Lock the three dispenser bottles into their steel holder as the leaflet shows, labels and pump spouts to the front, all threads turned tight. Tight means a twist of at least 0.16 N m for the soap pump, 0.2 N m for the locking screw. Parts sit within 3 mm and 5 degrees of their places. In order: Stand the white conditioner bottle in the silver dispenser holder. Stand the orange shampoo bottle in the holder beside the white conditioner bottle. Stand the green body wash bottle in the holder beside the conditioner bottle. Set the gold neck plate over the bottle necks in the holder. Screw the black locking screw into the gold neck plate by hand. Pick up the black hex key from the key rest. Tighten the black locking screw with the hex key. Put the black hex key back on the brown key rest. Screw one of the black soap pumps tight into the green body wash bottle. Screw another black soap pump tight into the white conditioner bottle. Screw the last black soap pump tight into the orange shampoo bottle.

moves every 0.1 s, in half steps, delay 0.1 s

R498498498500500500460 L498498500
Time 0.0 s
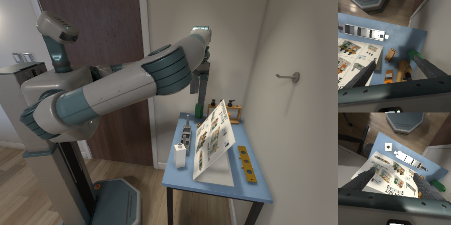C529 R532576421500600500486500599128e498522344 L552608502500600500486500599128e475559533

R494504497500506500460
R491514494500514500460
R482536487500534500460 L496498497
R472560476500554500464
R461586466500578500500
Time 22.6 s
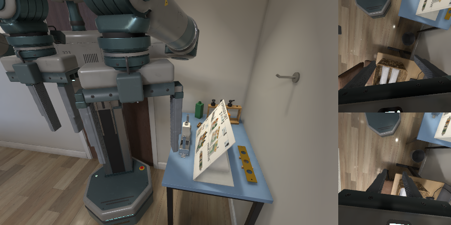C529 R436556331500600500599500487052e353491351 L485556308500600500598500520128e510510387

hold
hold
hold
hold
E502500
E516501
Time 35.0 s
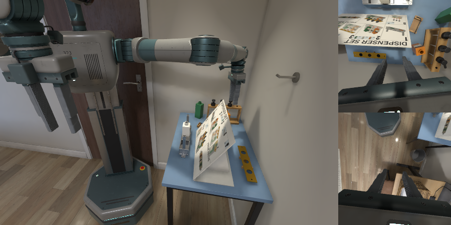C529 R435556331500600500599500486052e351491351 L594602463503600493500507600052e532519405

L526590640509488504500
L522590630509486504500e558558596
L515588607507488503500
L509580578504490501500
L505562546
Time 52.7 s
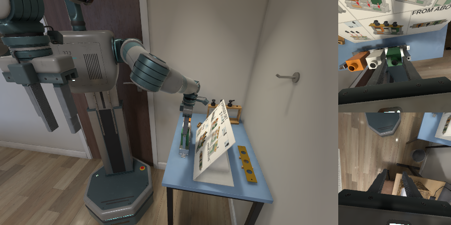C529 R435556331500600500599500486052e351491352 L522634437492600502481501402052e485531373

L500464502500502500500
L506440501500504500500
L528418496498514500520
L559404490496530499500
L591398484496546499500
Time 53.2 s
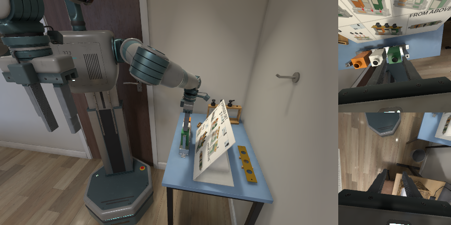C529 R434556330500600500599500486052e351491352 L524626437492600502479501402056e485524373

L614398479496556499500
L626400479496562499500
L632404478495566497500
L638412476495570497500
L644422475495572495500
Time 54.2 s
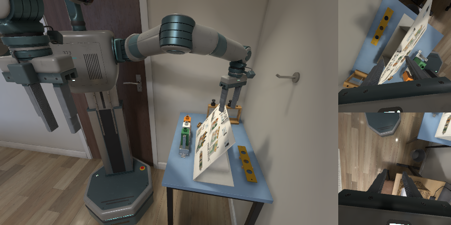C529 R434556331500600500599500486052e351491352 L577594427496600501410497457072e508505386

L592598480497564495500
L561630478497554495500e548588525
L539648470497544495500e532598516
L526654458497534496500e525604513
L521652443497528496500e517612513
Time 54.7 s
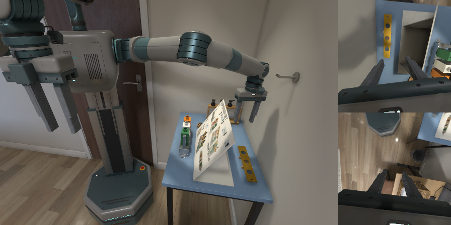C529 R435556330500600500599500486052e351491351 L596614422498600501400498501072e522518394

L523644432497522496500e516614517
L524636426497516496500e515612524
L522624434498512498500
L516608448498508498500
L508586468
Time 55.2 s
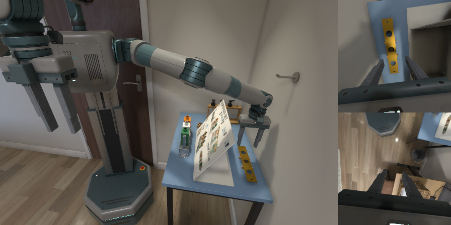C529 R435556330500600500599500486052e351491351 L602643409499600501402499517072e525540398

L501562484
L497538495
hold
L496506501
hold
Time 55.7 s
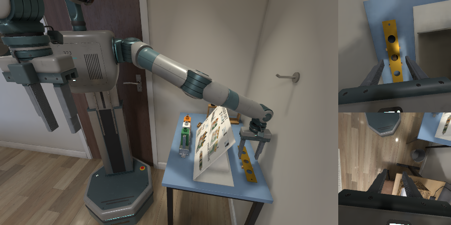C529 R435556331500600500599500486052e351491351 L603655405499600501402499519072e527551402

hold
hold
L498504502
L498512500500500498500
L498528500
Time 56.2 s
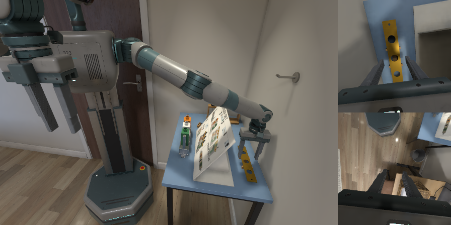C529 R434556331500600500599500486052e351491351 L603656405500600500402500519072e527551402

L498540500
L496540503
L498530502498500498500
L498516502
hold
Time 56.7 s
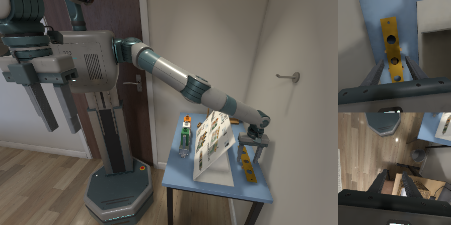C529 R435556331500600500599500486052e351491351 L604664404500600500402500519072e527557405

hold
hold
L496496501500500500460
L496498501500500500460
L496498501500500500460e507500507
L496498503500500500490
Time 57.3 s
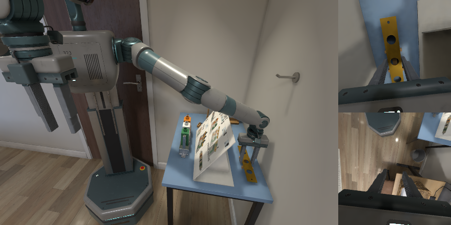C529 R434556330500600500599500486052e351491351 L604664404501600499402501519043e527558405

L496498503500500500490
L498498502500500500490
hold
hold
hold
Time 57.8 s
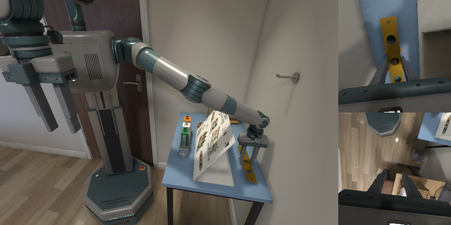C529 R434556331500600500599500486052e351491351 L603664404500600500402501519043e528557406

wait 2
L498484502
L496468503
L493438505498502498500
L486408511498504498500
L478378521495506495500e475400448
L469356531495508495500e476378450
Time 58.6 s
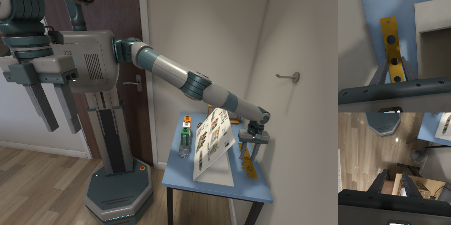C529 R435556330500600500599500486052e351491351 L603657405501600498402502520043e526551402

L466344542495508493500
L464340546495506495500
L465338550
L465338550500500502500e475384487
L460340553503498505500e474394491
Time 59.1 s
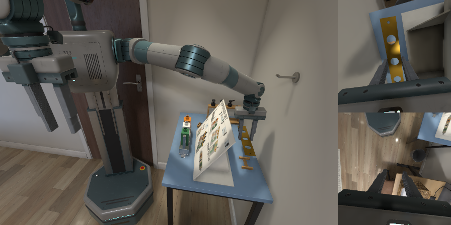C529 R434556331500600500599500486052e351491351 L597627412506600494403507524043e520524392

L448348557505494507500e468398492
L424368566507494507500e456414484
L398394573507492507500e445424478
L375436578507494507500e440444473
L361478579e444464475
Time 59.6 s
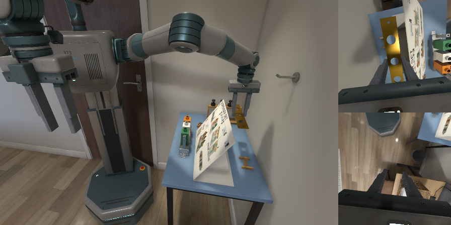C529 R435556331500600500599500486052e351491351 L586599424503600497402504522043e512503390

L358524577505498505500e456490476
L364556574
L373582570503498504500
L381598569
L389602565
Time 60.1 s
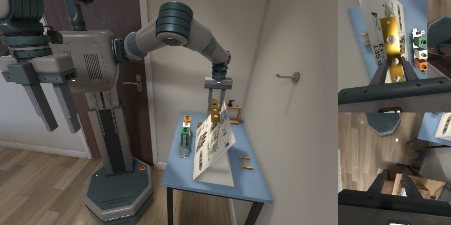C529 R434556331500600500599500486052e351491352 L559603439501600499402501520043e504499385

L396600562
L409586553
L425570544
L445550531
L462532522
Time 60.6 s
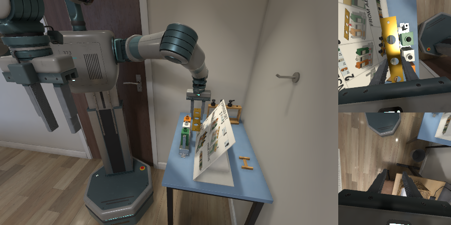C529 R435556331500600500599500486052e351491352 L539622450501600499402501519043e507513384

L478518513
L489506506
hold
hold
L493496504
L484498503
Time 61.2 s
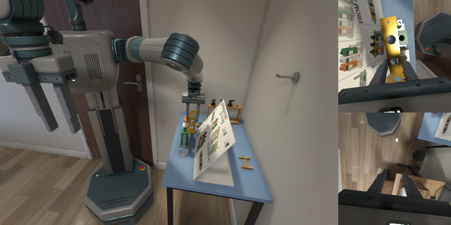C529 R434556330500600500599500486052e351491352 L534627453500600500402500519043e509518384

L471498506
L459498508
L457502511
L461506510
L475510505
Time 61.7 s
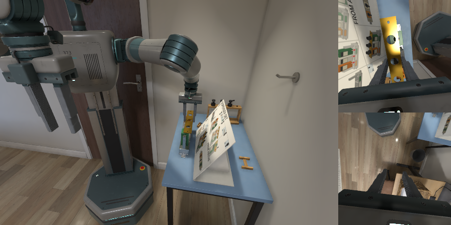C529 R434556330500600500599500486052e351491352 L529627453500600500402500519043e507519383

L484510503500500502500
hold
L496502503
hold
hold
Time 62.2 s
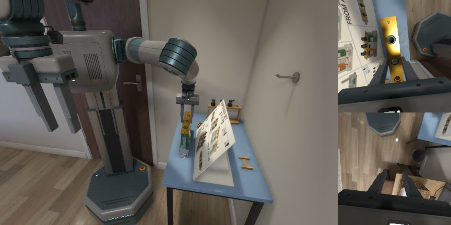C529 R435556330500600500599500486052e351491352 L526629454500600500402500519043e507522383

hold
L496500503
L496504503500498498500
L496508503
L498510502
L498510502
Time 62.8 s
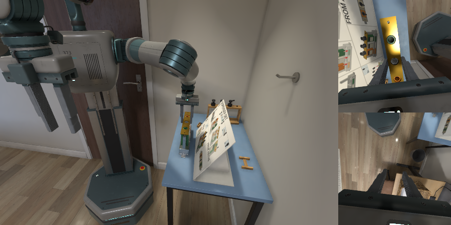C529 R435556331500600500599500486052e351491351 L526631454500600500402500518043e507523383

L498510502
L498510502
L498510502
L496508503
L496508503
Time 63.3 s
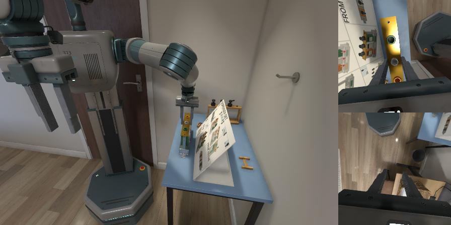C529 R434556330500600500599500486052e351491351 L526633454500600500402500518043e507525383

L498508502
L498508502
L498496502
hold
hold
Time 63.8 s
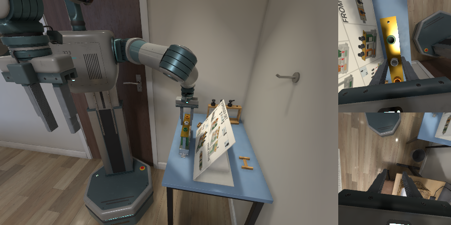C529 R434556331500600500599500486052e351491351 L526634454501600500402501519043e507526383

hold
hold
hold
L496498503500500500529
hold
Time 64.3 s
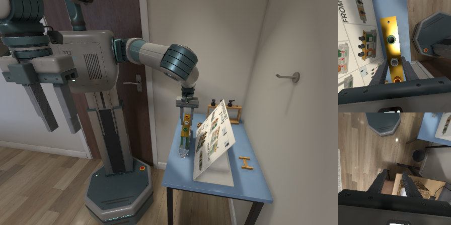C529 R434556331500600500599500486052e351491352 L526634454500600500402500518043e508526383

hold
L498498500
hold
L498492500
L498482500
L501464504
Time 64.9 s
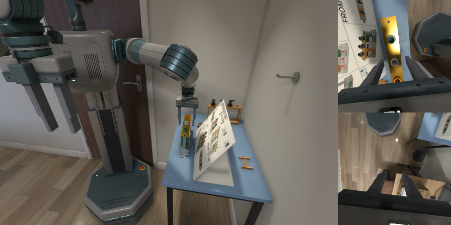C529 R435556330500600500599500486052e351491352 L526634454500600500402500518072e507526383

L504444507500504500460
L525436524500512500460
L552438545500522500462
L585450569500534500500
L607462585500544500500
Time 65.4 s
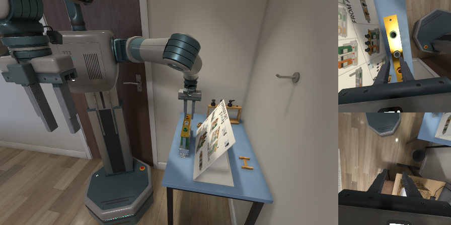C529 R434556330500600500599500486052e351491351 L531623458500600500403500526030e510518385

L621468596500548500500
L626472599502550498500
L628474601502552498500
L630476596502552498500
L635478593500552498500
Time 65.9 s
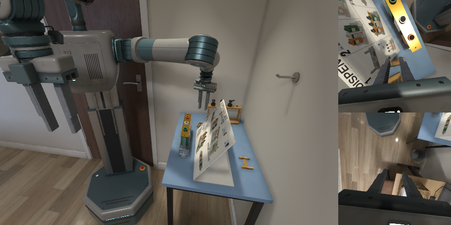C529 R435556331500600500599500486052e351491351 L556617477500600500418500557030e529520401

L640482586500552498500
L643486581500552498500
L646490575502552498500
L649492570502550498500
L650494566500550498500
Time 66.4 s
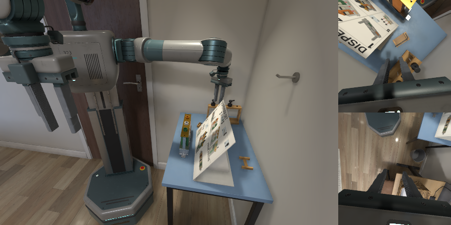C529 R435556331500600500599500486052e351491351 L585615494499600500444500583030e544523422

L650494566500550498500
L649496564499550496500
L641510561499548496500
L624528557499542496500
L595548544499532496500
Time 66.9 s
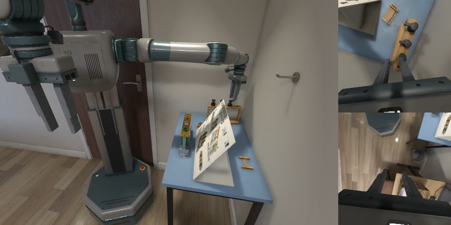C529 R435556331500600500599500486052e351491351 L616615508498600500476499597030e555529449

L561562531499520494500
L534560516499510494500
L513548505
L502536498
hold
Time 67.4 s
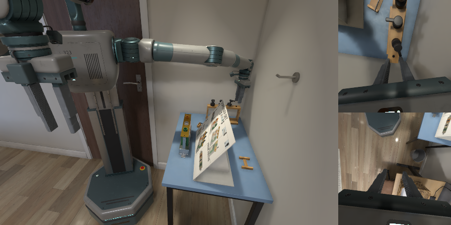C529 R434556330500600500599500486052e351491351 L626625514500600501489499599030e557535469

hold
hold
hold
hold
hold
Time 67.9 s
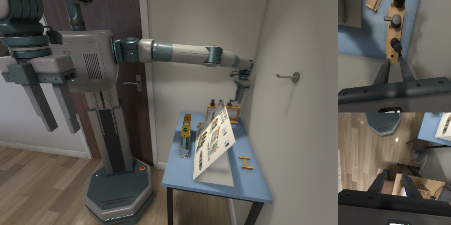C529 R434556331500600500599500486052e352492351 L626625514500600503489497599031e557536470

L491522484492498500500
L485522478489498498500
L483528475
L483538475490498500500
L487554478
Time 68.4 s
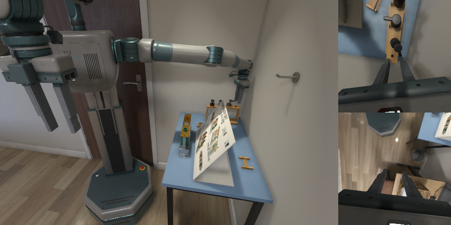C529 R434556331500600500599500486052e352492351 L626625514501600502489498599031e557535468

L487570478e502518520
L487580478
L505506503500500500500
hold
hold
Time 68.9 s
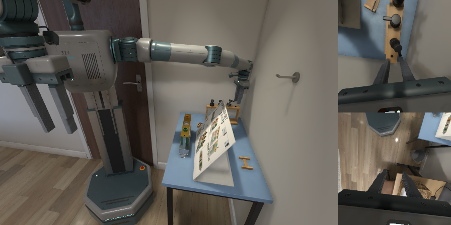C529 R433556330501600500599499486052e352492351 L625625514501600506490494599031e557536468

hold
hold
hold
hold
hold
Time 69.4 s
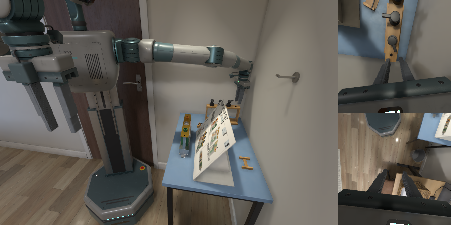C529 R434556331500600500599500486052e351491351 L626626514501600504490496599030e557535467

hold
hold
L496498501498506500500
L494494499498514500500
L489492496498530500500
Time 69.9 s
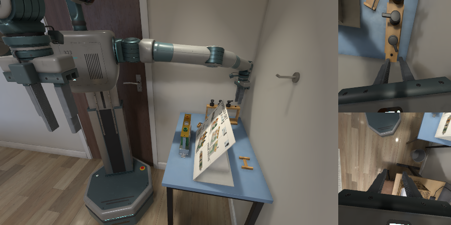C529 R435556331500600500599500486052e351491351 L627626514501600503491497600030e557535467

L484492493496544501500
L482492489494558501500
L482492489494562501500
L482494491496556501500
L485498495496544501500
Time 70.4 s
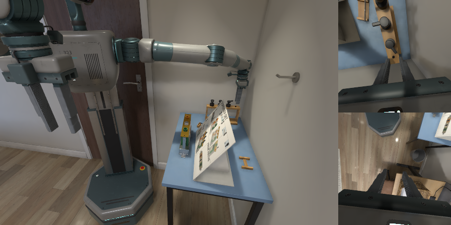C529 R435556330500600500599500486052e351491351 L624625512501600500525500597030e557534465

L487504496498528500500
L492510500
L496510501
hold
hold
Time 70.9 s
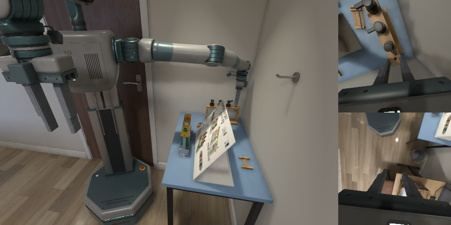C529 R435556331500600500599500486052e351491351 L623627511501600499540501592030e557533464

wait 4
L496498503
hold
hold
L496502503
L499510504502500500500
L499522504502502502500
L498530502
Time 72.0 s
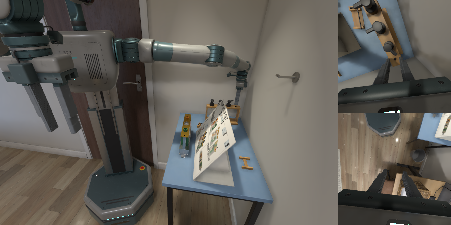C529 R434556331500600500599500486052e351491351 L623628512501600499540501592030e557534465

L498528502
L498522502
hold
hold
hold
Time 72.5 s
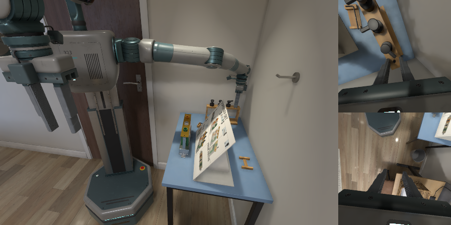C529 R435556331500600500599500486052e351491351 L623633512500600500541500591030e557537467

hold
L496498501500500500470
hold
hold
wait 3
L496484501
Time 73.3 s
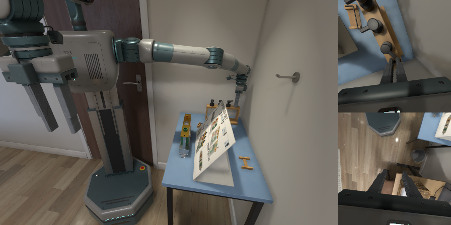C529 R435556331500600500599500486052e351491351 L623634512500600500541500591009e557537467

L496470501
L496442501
L493420497500496500500
L479414488500480500500
L462420475500458500500e492464428
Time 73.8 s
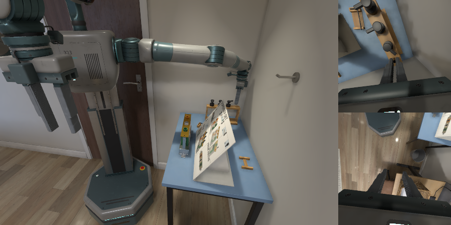C529 R435556331500600500599500486052e351491351 L623624512500600500540500592009e557534464

L436436458500430500500e481464398
L416450446500408500500
L400466440500394500500
L391478442500388502500
L383486444498386502500
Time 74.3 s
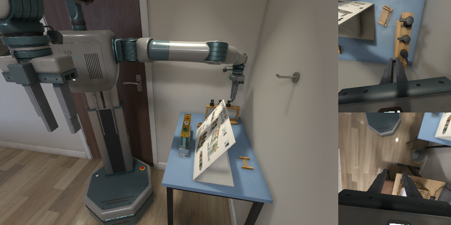C529 R434556330500600500599500486052e351491351 L609614502501600500486500599009e553527444

L379488447498384502500
L379492447498384502500
R496498503 L379492445498384502500e448484404
L382494440498384502500e445478409
L385496437498384502500
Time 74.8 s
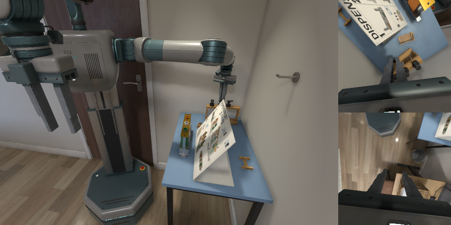C529 R434556331500600500599500486052e351491351 L586611491502600500418501558009e544524422

L391500432498384502500
L393504426498384502500
L398508418498384502500
L401510414498384502500
L407512411498384502500
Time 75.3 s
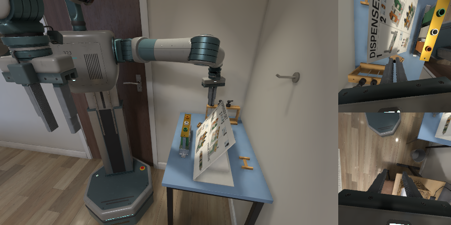C529 R434556331500600500599500486052e351491351 L565612475501600500402501479009e532519404

L408512408498384502500
L410514406500384502500
L409514404500384500500
L409514404500386500500
L412514406500386500500
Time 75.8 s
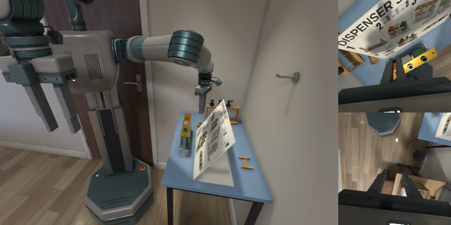C529 R434556330500600500599500486052e351491351 L547615456501600501449501414009e513515388

L412516406498384500500
L412518406498384500500
L416520407498388500500
L419522412500394500500
L430530424500408500500
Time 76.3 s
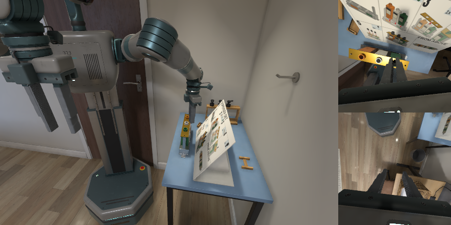C529 R434556331500600500599500486052e351491352 L529619436501600500526500404009e491508377

L443536440500426500500
L462538461498452500500
L480532480
L493522493498490500500
hold
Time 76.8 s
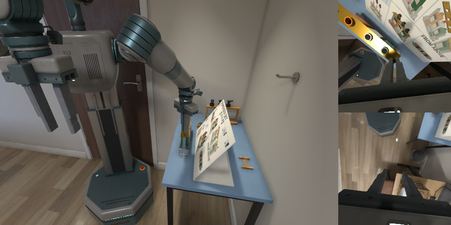C529 R434556330500600500599500486052e351491352 L520627425500600500563500422009e479507373

L498502502
hold
hold
L496498503
L498502502
L498506502502500500500
